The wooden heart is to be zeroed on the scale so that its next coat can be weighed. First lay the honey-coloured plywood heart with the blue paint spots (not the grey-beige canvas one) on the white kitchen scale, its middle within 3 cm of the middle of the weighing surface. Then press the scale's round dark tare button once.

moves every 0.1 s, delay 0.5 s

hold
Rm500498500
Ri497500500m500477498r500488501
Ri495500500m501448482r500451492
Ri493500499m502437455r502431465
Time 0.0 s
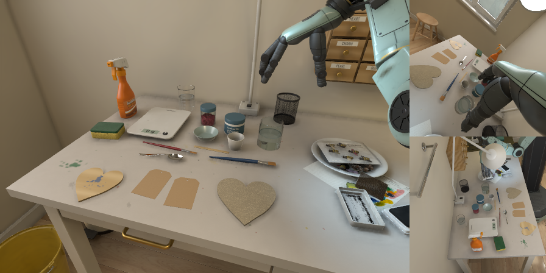C531 R556544396500600500404500526115t519487648i527625649m505626650r484626645e580532321

Rm502456451r503443438
Rm502483467r504475447
hold
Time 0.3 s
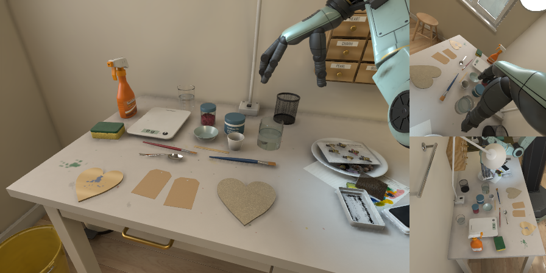C531 R556544396500600500404500526115t519487648i527625649m505623650r484626646e580532321

Rm500499493r500500492
R500500500m500499494
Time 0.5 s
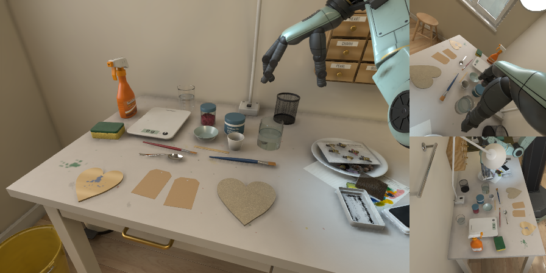C531 R556544396500600500404500526097t519487648i523624649m506582638r483588642e580532321

R500502500
R500508500e500509500
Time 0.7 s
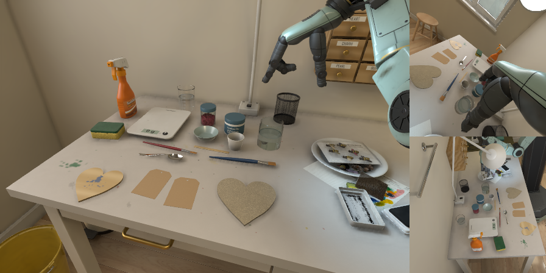C531 R556544396500600500404500526082t519487647i520621650m507554601r487549595e580532321

R500517499e500518500
R500523500e500522499
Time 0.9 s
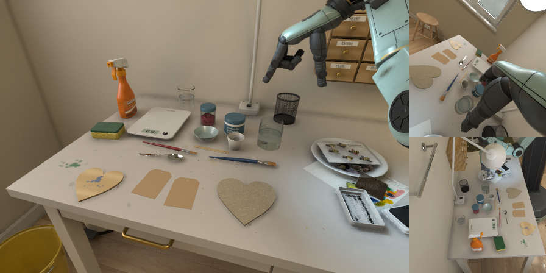C531 R556544396500600500404500526081t520487647i520621650m508553595r487548581e580532321

R500525500e500521498
R500523500e500521498
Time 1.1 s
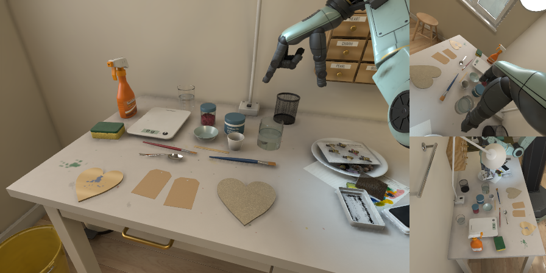C531 R556544396500600500404500526081t520487647i520621650m508552590r487548580e580532321

R500520500e500520500
R500519500e500520500
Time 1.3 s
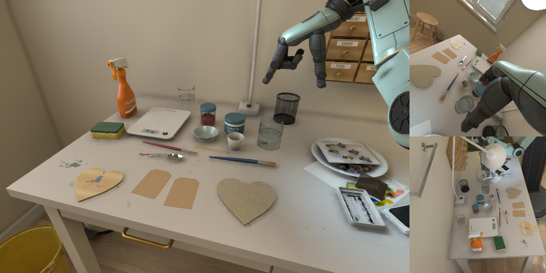C531 R556546396500600500404500526081t520487647i520621650m508552590r487548580e580536321

R500519500e500520500
R500518499e500520501
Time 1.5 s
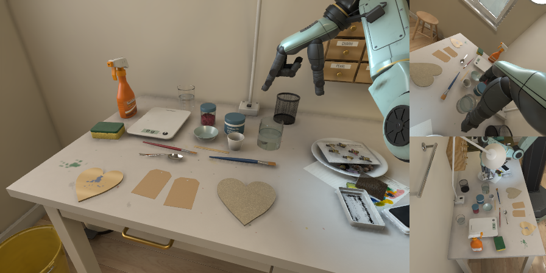C531 R556552396500600500404500526081t520487647i520621650m508552590r487548580e580541320

R500513499e500518503
R500506500e500510502
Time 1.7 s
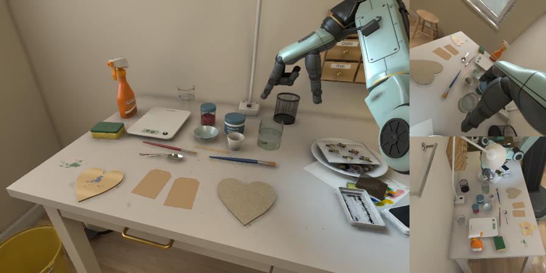C531 R556557396500600500404500526081t520487647i520621650m508552590r487548580e580546320

hold
hold
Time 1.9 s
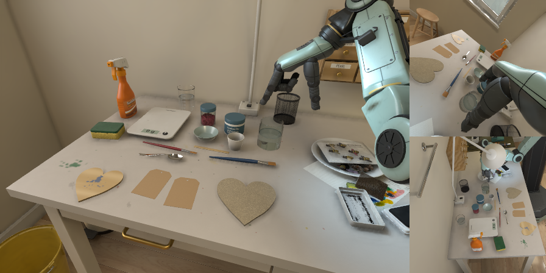C531 R556561396500600500404500526081t520487647i520621650m508552590r487548580e580550320

hold
hold
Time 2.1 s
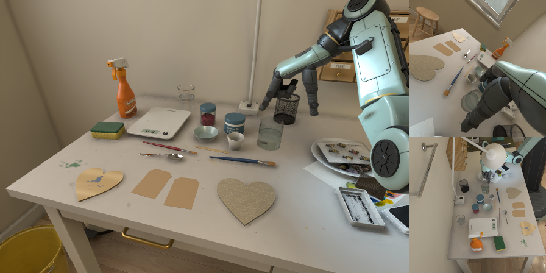C531 R556565396500600500404500526081t520487647i520621650m508552590r487548580e580554320

R488501496500499500500t500501500i500499500
R475501492500497500500t500504501i500496500
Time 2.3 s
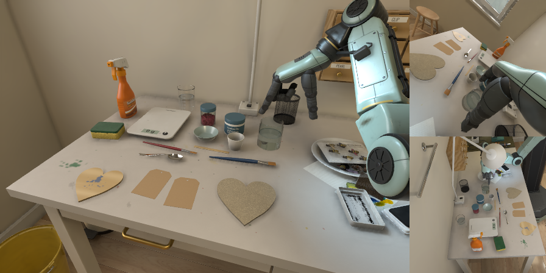C531 R556566396500600500404500526081t520487647i520621650m508552590r487548580e580555321

R460501487500495500500t500508501
R450501484500493500500t500508501
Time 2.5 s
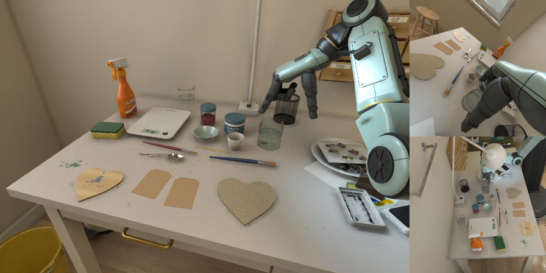C531 R556566396500600500404500526081t520487647i520621650m508552590r487548580e580555321

R445501483500491500500t500506500
R444501482500490500500
